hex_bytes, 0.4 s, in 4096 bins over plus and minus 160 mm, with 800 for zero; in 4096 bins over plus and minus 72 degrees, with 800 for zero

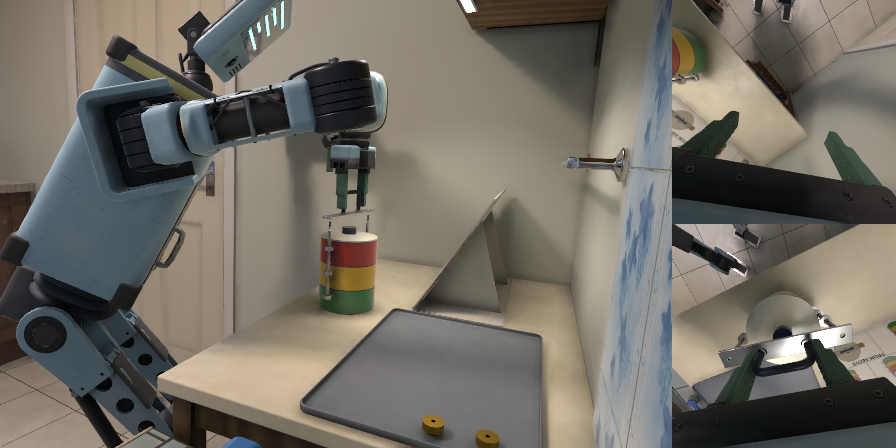R 39 109 987, 1 100 -1, 57 0 82, 67. L -3 51 1305, 0 100 0, -22 0 98, 110. Base. Camera 346, 1 16 99, 100 -4 0

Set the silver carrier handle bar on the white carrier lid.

80C8058288008008007A8800800800800800800000800800800
